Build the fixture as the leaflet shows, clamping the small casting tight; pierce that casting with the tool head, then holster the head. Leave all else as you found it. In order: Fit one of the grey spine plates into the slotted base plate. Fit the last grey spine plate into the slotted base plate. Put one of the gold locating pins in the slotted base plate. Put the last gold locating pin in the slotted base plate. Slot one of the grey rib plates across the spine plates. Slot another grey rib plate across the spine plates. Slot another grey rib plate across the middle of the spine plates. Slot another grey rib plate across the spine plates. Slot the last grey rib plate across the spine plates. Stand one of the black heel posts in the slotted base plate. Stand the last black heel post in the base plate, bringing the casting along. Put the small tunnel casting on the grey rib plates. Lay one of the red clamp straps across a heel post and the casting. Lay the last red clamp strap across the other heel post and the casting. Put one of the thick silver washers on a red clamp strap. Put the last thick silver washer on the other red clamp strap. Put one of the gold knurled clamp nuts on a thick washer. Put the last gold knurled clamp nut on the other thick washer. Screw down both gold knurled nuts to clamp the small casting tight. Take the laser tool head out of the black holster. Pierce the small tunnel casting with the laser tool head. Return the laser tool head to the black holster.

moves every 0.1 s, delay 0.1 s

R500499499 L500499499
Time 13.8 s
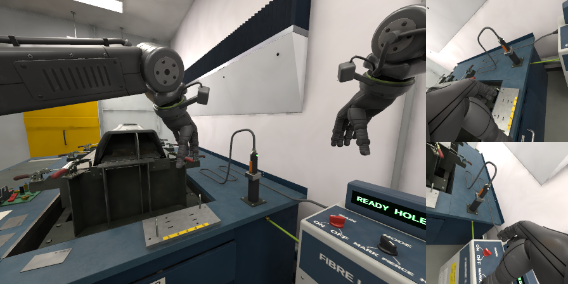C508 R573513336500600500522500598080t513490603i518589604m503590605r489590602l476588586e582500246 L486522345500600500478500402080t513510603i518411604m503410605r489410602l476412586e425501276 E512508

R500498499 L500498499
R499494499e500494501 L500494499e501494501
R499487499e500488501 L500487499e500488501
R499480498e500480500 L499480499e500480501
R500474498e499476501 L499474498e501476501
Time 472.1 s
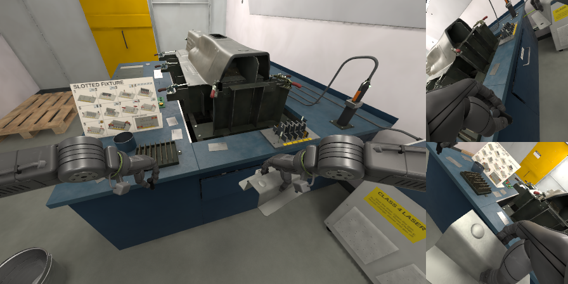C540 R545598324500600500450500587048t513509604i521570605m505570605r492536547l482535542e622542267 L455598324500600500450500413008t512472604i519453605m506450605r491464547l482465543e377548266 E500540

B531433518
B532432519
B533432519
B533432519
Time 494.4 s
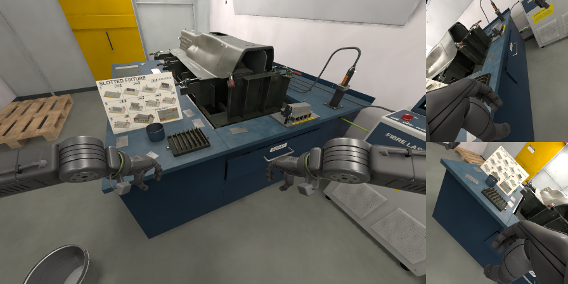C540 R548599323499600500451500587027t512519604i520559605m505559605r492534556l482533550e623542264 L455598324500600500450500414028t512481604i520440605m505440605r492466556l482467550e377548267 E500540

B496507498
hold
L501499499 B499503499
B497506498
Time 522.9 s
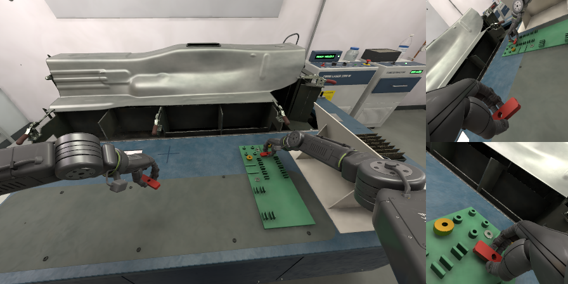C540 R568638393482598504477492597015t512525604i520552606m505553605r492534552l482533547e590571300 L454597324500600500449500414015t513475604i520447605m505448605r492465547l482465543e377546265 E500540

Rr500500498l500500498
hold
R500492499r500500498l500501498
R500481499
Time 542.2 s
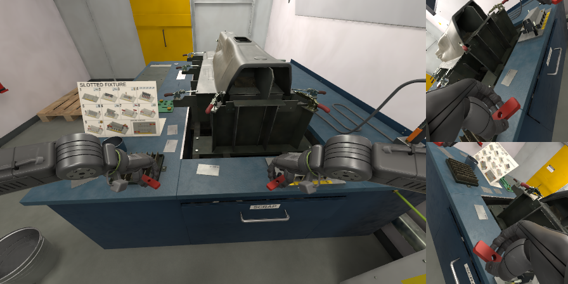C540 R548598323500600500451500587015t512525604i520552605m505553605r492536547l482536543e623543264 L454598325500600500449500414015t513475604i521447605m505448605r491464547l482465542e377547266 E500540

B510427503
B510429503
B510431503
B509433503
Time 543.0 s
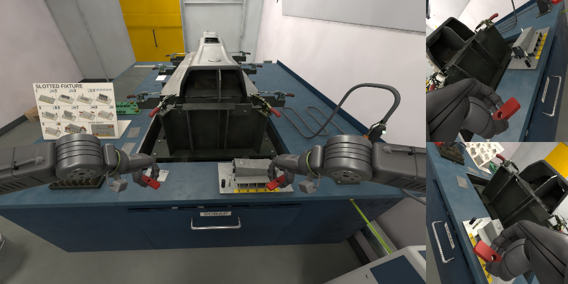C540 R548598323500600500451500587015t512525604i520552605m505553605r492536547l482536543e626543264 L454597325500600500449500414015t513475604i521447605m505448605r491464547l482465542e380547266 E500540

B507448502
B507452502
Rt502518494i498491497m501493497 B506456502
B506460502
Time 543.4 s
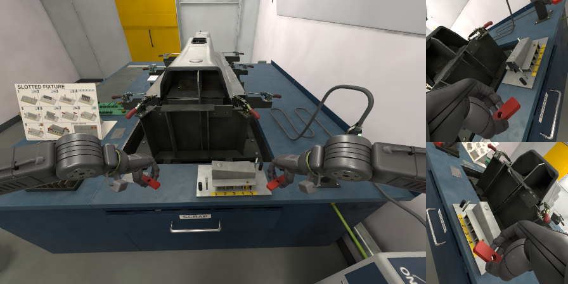C540 R548598323500600500451500587015t512525604i520552605m505553605r492536547l482536543e625543264 L453597325500600500449500414015t513475604i521447605m505448605r491464547l482465542e379547266 E500540

B505464502
B504469501
B503474501
B503479501
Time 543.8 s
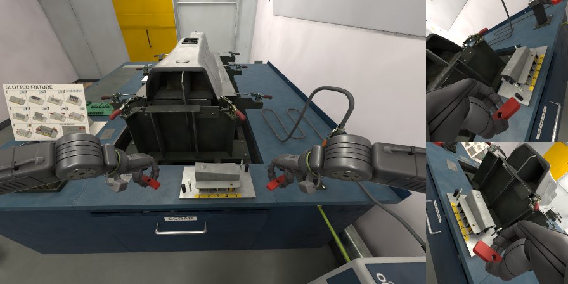C540 R548598323500600500451500587015t512525604i519552605m506553605r492536547l482536543e624543264 L453597325500600500449500414015t513475604i521447605m505448605r491464547l482465542e378547266 E500540

B502484501
B501489500
B501494500
hold
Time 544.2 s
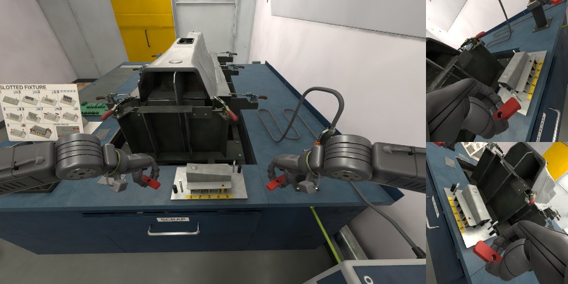C540 R548598323500600500451500587015t512525604i519552605m506553605r492536547l482536543e623543264 L453597325500600500449500414015t513475604i521447605m505448605r491464547l482465542e377547266 E500540

hold
hold
Lt502483494i498507498m500511495
hold
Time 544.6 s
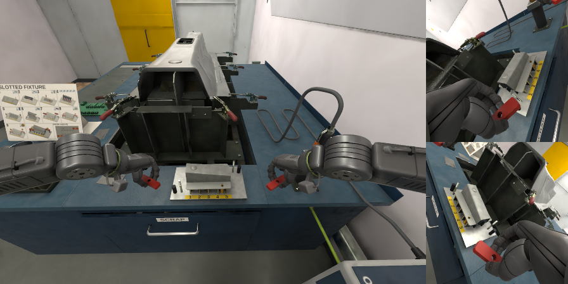C540 R548598323500600500451500587015t512525604i519552605m506553605r492536547l482536543e623543264 L454597325500600500449500414015t513475604i521447605m505448605r491464547l482465542e377547266 E500540

hold
hold
L506504505500495500500
L512509512501489500500
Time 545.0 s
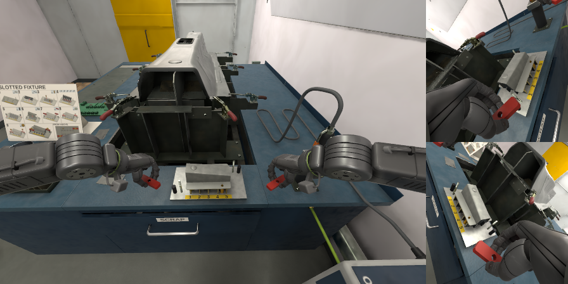C540 R548598323500600500451500587015t512525604i519552605m506553605r492536547l482536543e623543264 L454597325500600500450500414015t513475604i520447605m506448605r491464547l482465542e378546267 E500540

L519515520501483500500
L523517524501480499500
L525519526502479499500
L525520526502478499500
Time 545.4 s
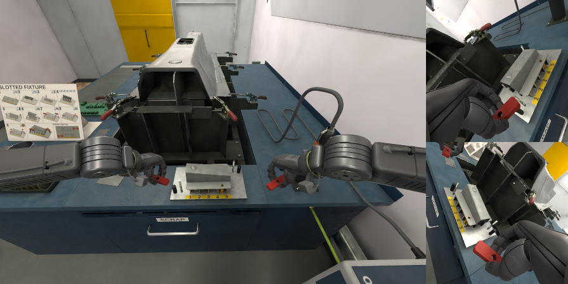C540 R548598323500600500451500587015t512525604i519552605m506553605r492536547l482536543e623543264 L460603332501600500467500406015t513475604i520447605m506448605r491464547l482465542e385546280 E500540

Ri499492498m499493497 L524522525502479499500
L522524522502480499500
L516527516502486500500e527510528
L510527509501492500500
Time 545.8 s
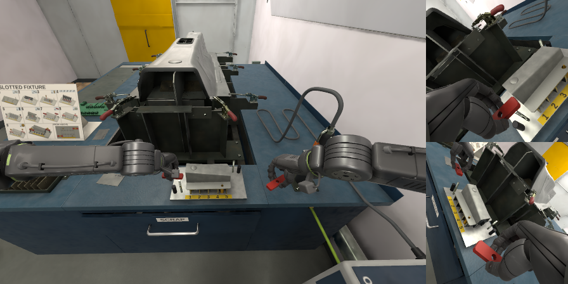C540 R548598323500600500451500587015t512525604i519553606m506553605r492536547l482536543e623542264 L468611340501600501491501400015t513475604i520447605m506448605r491464547l482465542e396549293 E500540

L504520503501496500500
hold
hold
hold
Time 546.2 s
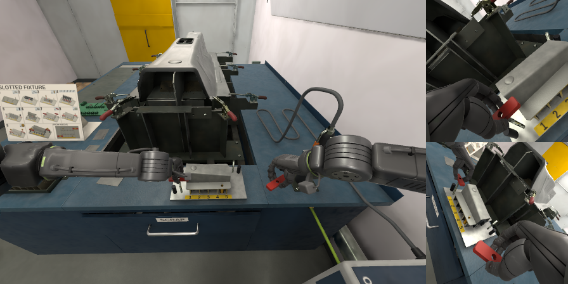C540 R548598323500600500451500587015t512525604i519553606m506553605r492536547l482536543e623543264 L470617342501600502496502400015t513475604i520447605m506448605r491464547l482465542e399552295 E500540

hold
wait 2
L498499499
hold
hold
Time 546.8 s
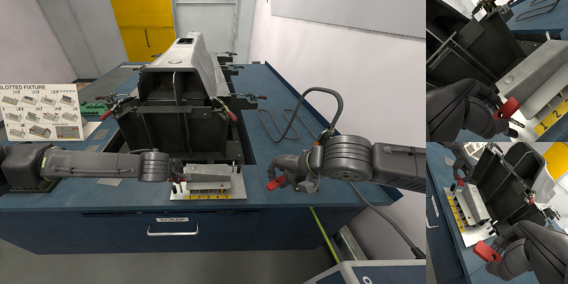C540 R548598323500600500451500587015t512525604i519553606m506553605r492536547l482536543e623543264 L469617342501600502496502400015t513475604i520447605m506448605r491464547l482465542e398552295 E500540

hold
Lt500483495i499506499
hold
hold
L500500499501499501500
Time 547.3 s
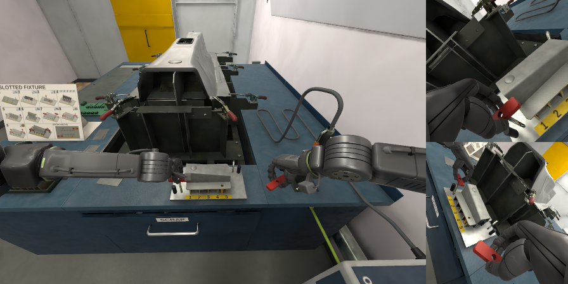C540 R548598323500600500451500587015t512525604i519553606m506553605r492536547l482536543e623543264 L469617342501600502496502400015t513475604i520447606m506448605r491464547l482465542e398552295 E500540

L500501500502498502500
L501502500503498503500
L501502500503498503500
hold
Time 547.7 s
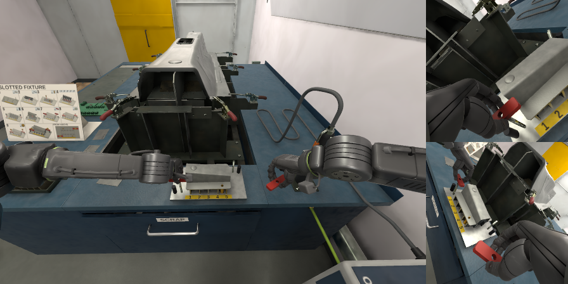C540 R548598323500600500451500587015t512525604i519553606m506553605r492536547l482536543e623543264 L469618342499600505498505400015t513475605i520447606m506448605r491464547l482465542e400552296 E500540

hold
hold
hold
L500500499500499499500
hold
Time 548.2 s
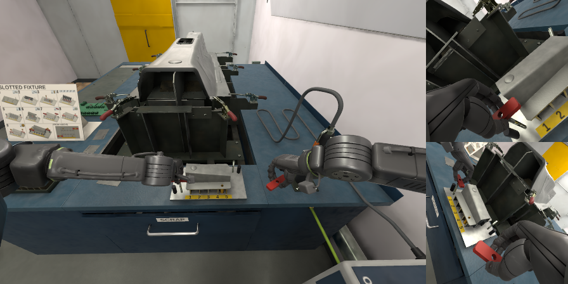C540 R548598323500600500451500587015t512525604i519553606m506553605r492536547l482536543e623543264 L469618342498600506499506400015t513475605i520447606m506448605r491464547l482465542e400553296 E500540

L500500499501498499500
L499501499501498499500
L499502498
L499504498
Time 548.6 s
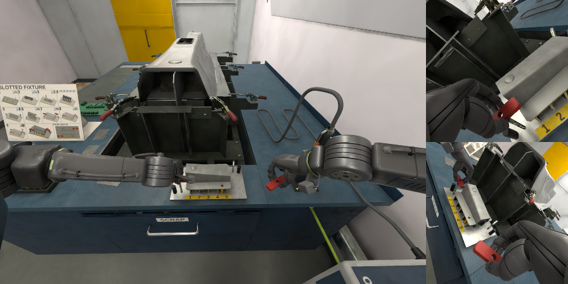C540 R548598323500600500451500587015t512525604i519553606m506553605r492536547l482536543e623543264 L469619342499600506501506400015t513475605i520447606m506448605r491464547l482465542e400553296 E500540

L500505499
L500506499
L500506499
L499506499
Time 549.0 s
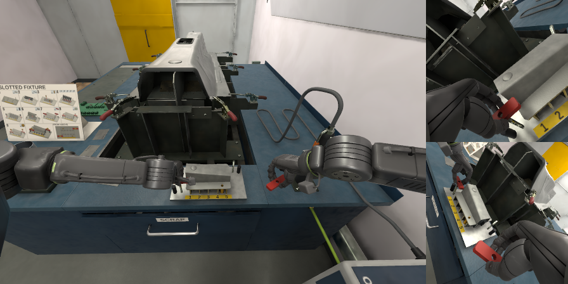C540 R548598323500600500451500587015t512525604i519553606m506553605r492536547l482536543e623543264 L470621342499600506501506400015t513475605i520447606m506448605r491464547l482465542e400555296 E500540

L499506499
L499506499
L500506499
L500506499
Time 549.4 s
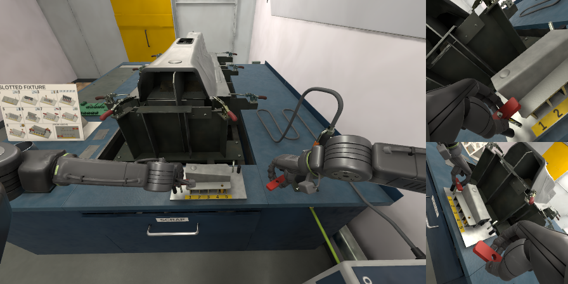C540 R548598323500600500451500587015t512525604i519553606m506553605r492536547l482536543e623543264 L469624342499600506501506400015t513475605i520447606m506448605r491464547l482465542e401556297 E500540

L500506499
L500506499
L500506499
L499506499
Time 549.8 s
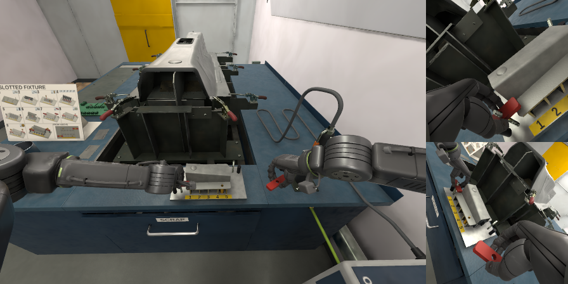C540 R548598323500600500451500587015t512525604i519553606m506553605r492536547l482536543e623543264 L470626342499600506501506400015t513475605i520447606m506448605r491464547l482465542e401558297 E500540

L499506499
L499506499
L500504499
hold
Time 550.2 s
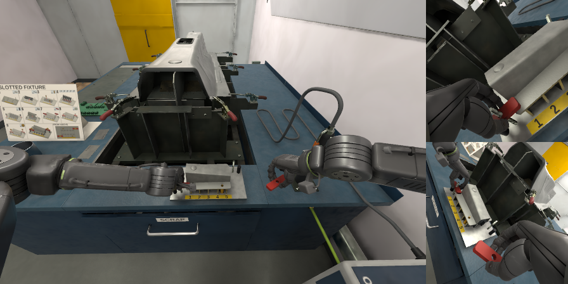C540 R548598323500600500451500587015t512525604i519553606m506553605r492536547l482536543e623543264 L469628342499600506501507400015t513475604i520447606m506448605r491464547l482465542e401559297 E500540

hold
Lt500487496i500505499m499508497
Lt500496499i500502500m499503499
Lt500501500i500499500m500499500
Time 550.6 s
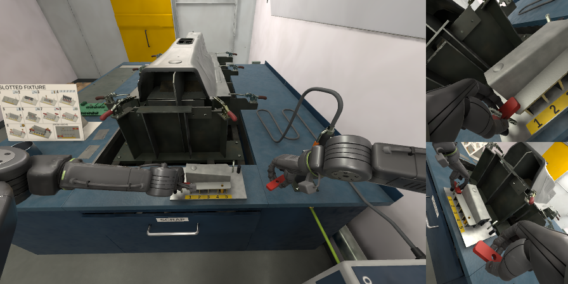C540 R548598323500600500451500587015t512525604i519553606m506553605r492536547l482536543e623543264 L470628342499600506501507400015t513475604i520447606m506447606r491464547l482465542e401559297 E500540

Lt500501500
Lt500502500i500498500m501498500
Lt500502500i500497500m500498500
Lt500505500i500495500m500494500r500501501l500500501
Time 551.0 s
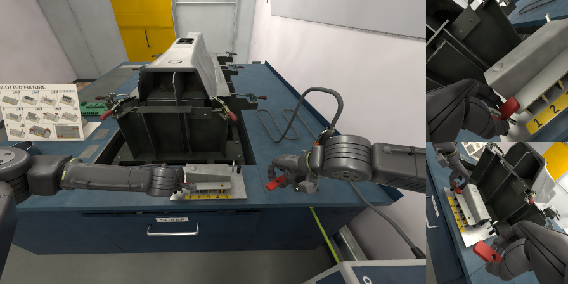C540 R548598323500600500451500587015t512525604i519553606m506553605r492536547l482536543e623543264 L470628342499600506501506400020t513478605i520444606m506445606r491464547l482465542e401559297 E500540

Lt500504500r500500503l501502502
Lr500502505l500501503
Lm499499500r500501503l501502503
Lr501502503l500501504
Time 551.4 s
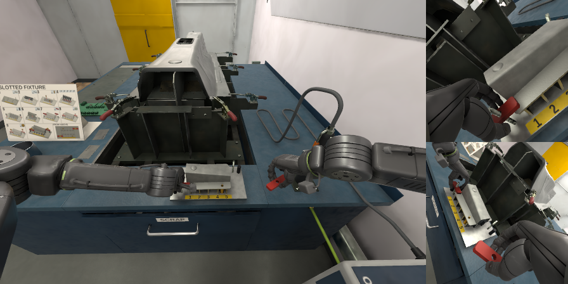C540 R548598323500600500451500587015t512525604i519553606m506553605r492536547l482536543e623543264 L470628342499600506501506400029t513481605i520440606m506440606r491466551l482467545e401559297 E500540

Lr500501503
Ll500500503
Lr500500502
Lt500499500
Lr500500501
hold
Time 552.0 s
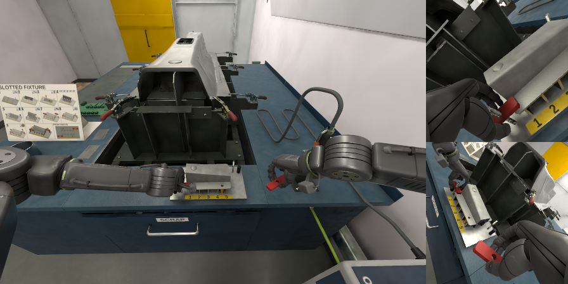C540 R548598323500600500451500587015t512525604i519553606m506553605r492536547l482536543e623543264 L470628342499600506501506400028t513481605i520440606m505440606r492467555l482467549e401559297 E500540

R495501507500503500500 L499492499
R487505520500507500500 L499479499e498486499
R478510535499512500500 L499464499e495478497
R471514546499516501500 L497451497500502499500e491472492
R467515552500518501500 L492450492499507499500e484473484
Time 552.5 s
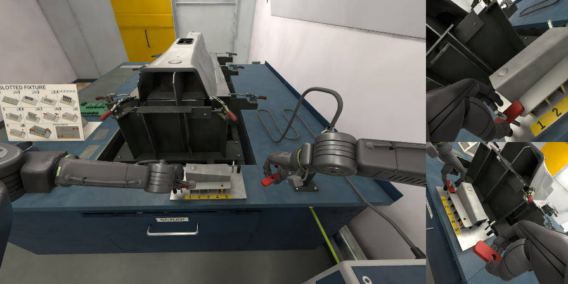C540 R543600331500600499459501591015t512525604i519553606m506553605r492536547l482536543e615539276 L469621342499600507501507400028t513481605i520440606m505440606r492467555l482467550e399553296 E500540

R466515554500519501500 L486457483498513500500
R465515554501519501500 L480467477498519500500
R465515554501519501500e445506548 L477474474497522500500
R467517552501519501500e445509542 L476479473497523500500
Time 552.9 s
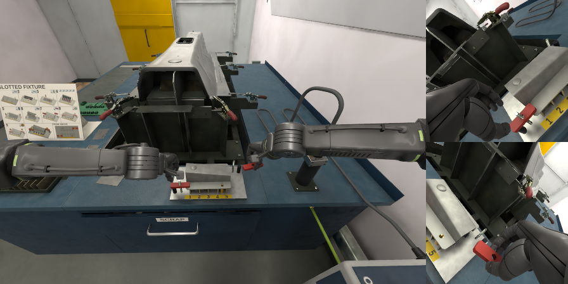C540 R534605347499600497477502597015t512525604i519553606m506553605r492536547l482536543e603539290 L466607338500600505489505401028t513481605i520440606m505440606r492467555l482467550e392547289 E500540

R470520548500517501500 L477480473497523500500
R478523536501513500500 L478482474497522500500
R487525521501508500500 L480483476497521500500
R495521508 L485487481498516500500
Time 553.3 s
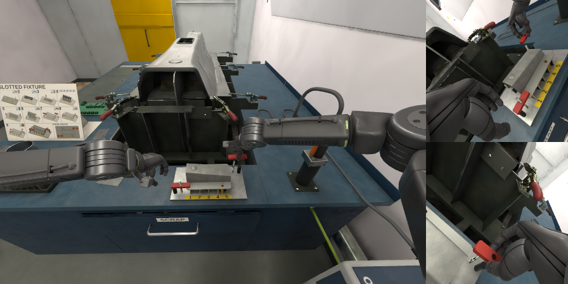C540 R523613365498600497498503600015t512525604i519553606m506553605r492536547l482536543e585544304 L457600328501600502460502408028t513481605i520440606m505440606r492467555l482467550e380546270 E500540

L492492488
R501504500 L497497495499504500500
L500499498
hold
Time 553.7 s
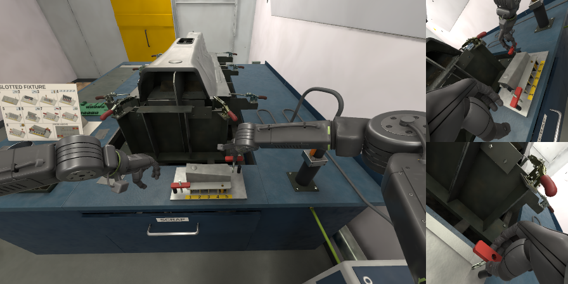C540 R522617367498600498500502600015t512525604i519553606m506553605r492536547l482536543e583547305 L454598325501600500450501413028t513481605i520440606m505440606r492467555l482467550e377547265 E500540

hold
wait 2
R501499499
R502500499 L502499499
hold
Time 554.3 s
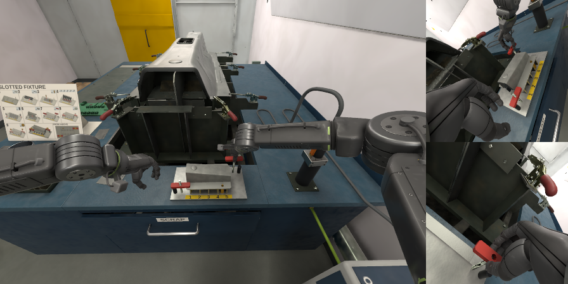C540 R522617367498600498500502600015t512525604i519553606m506553605r492536547l482536543e584547305 L454598324501600500450500413028t513481605i520440606m505440606r492467555l482467550e377547265 E500540

hold
hold
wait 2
R501500499501500501500
R501501499502500501500
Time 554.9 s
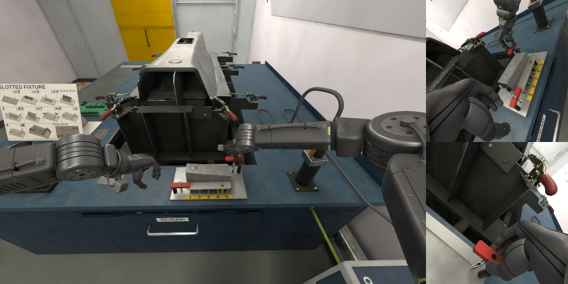C540 R523618367498600498500502600015t512525604i519553606m506553605r492536547l482536543e584547305 L454598324501600500450500413028t513481605i520440606m505440606r492467555l482467550e377547266 E500540

R501501499502500502500
R501502498502500501500
R501502499502500501500
R501503499
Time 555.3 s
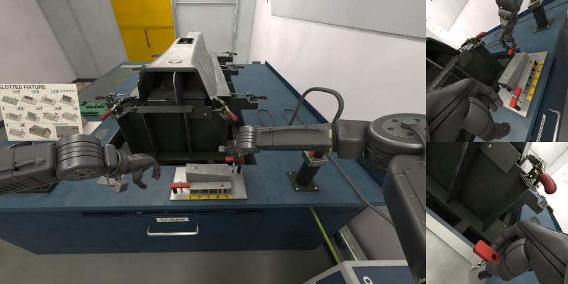C540 R523619367496600500500500600015t512525604i519553606m506553605r492536547l482536543e585548304 L454598324501600500450500413028t513481605i520440606m505440606r492467555l482467550e377547266 E500540

R501504499
R501505499
R501506499
R500506499
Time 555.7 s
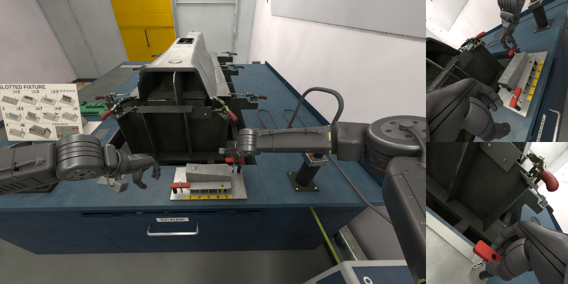C540 R523621367496600501500499600015t512525604i519553606m506553605r492536547l482536543e585549304 L454598324501600500450500413028t513481605i520440606m505440606r492467555l482467550e377547266 E500540

R500506498
R500506499
R501505499e498502501
R501505499e498502501
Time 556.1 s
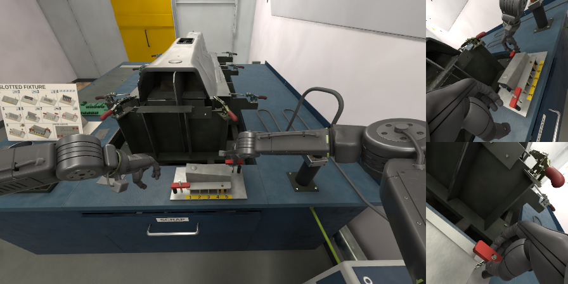C540 R523623367496600501500499600015t512525604i519553606m506553605r492536547l482536543e584550305 L454598324501600500450500413028t513481605i520440606m505440606r492467555l482467550e377546266 E500540

R501505499e498503501
R500506499e496503502
R500506499
R500506499
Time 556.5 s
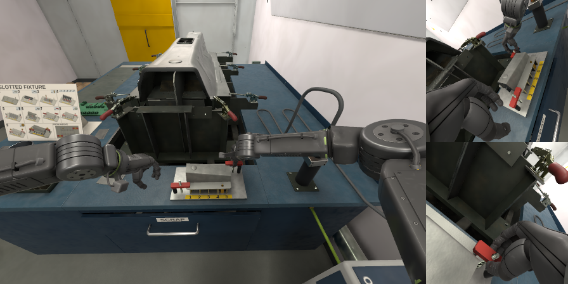C540 R523625367496600501500499600015t512525604i519553606m506553605r492536547l482536543e584551305 L454598324501600500450500413028t513481605i520440606m505440606r492467555l482467550e377547266 E500540

R501506498
R501506499
R501505499
R501504499
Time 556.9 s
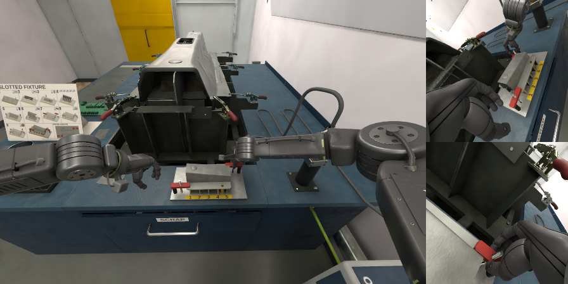C540 R523627367496600501500499600015t512525604i519553606m506553605r492536547l482536543e583552305 L454598324501600500450500413028t513481605i520440606m505440606r492467555l482467550e377547266 E500540

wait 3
Rt501509498i500496499m499496499
R500501499t500499500i500499500m500499500
Ri500501500m500501500
Rt500499500i500502500m500502500
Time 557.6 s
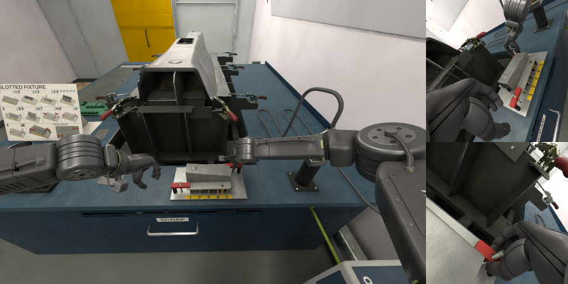C540 R523628367496600501500499600017t512524604i520554606m505554605r492536547l482536543e583553306 L454598324501600500450500413028t513481605i520440606m505440606r492467555l482467550e377547266 E500540

Rt500498500i500502500m500502500
Rt500497500i500503500m500503500
R501499499t500495500i500505500m500504500r500499503l500498502
Rt500497500l500499502
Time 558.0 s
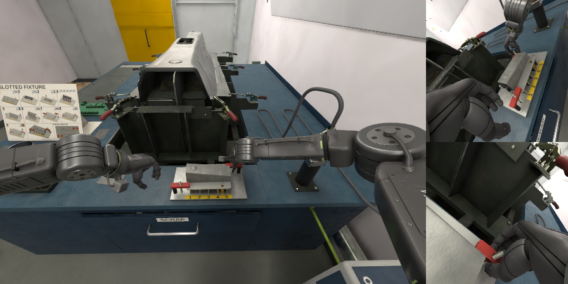C540 R523629367496600501500499600023t512521604i520556606m505557605r492536547l482535543e583553305 L454598324501600500450500413028t513481605i520440606m505440606r492467555l482467550e377547266 E500540

Ri500502499r500498506l501498504
Rr500500504
Rr500500502l500500501
Rr500500502l500500501
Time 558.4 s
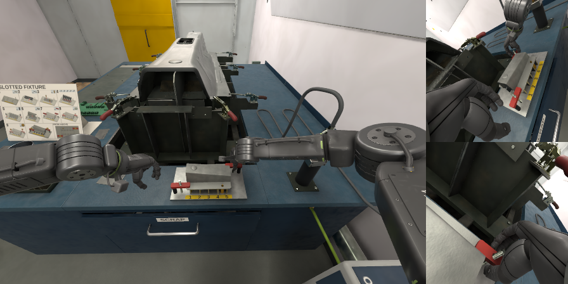C540 R523628367496600501500499600028t512519604i520559605m505559605r492534552l482533547e583553305 L454598324501600500450500413028t513481605i520440606m505440606r492467555l482467550e377547266 E500540

Rl500500501
hold
Rr500500502l500500501
Rl500500501
R501497499l500500501
R501487499l500500501
R501474499
